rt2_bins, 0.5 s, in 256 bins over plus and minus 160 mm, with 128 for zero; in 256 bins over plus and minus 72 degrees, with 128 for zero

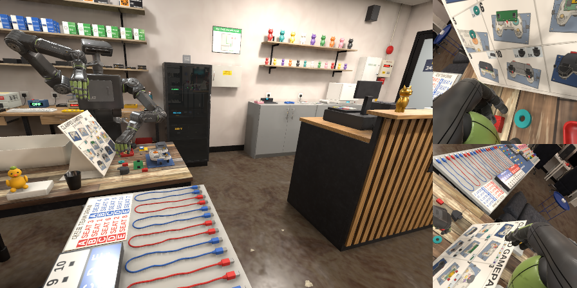R 424 -45 1107, 0 0 -100, 100 0 0, 96, tips 15 -12 123, 21 106 124, 4 106 125, -13 107 122, -28 104 102. L 548 115 794, -1 0 -100, -62 78 1, 25, tips 16 -19 124, 15 -74 125, 6 -43 74, -10 -40 66, -22 -39 59. Base. Camera 1747 138 1244, -86 40 -32, 41 91 4

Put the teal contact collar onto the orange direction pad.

0 128 128 128 128 128 128 0 128 128 128 128 128 128 128 128 128 128 128 128 128 128 128 129 115 114 128 127 129 189 128 128 128 128 128 128 128 128 128 128 128 128 128 128 128 128 128 128
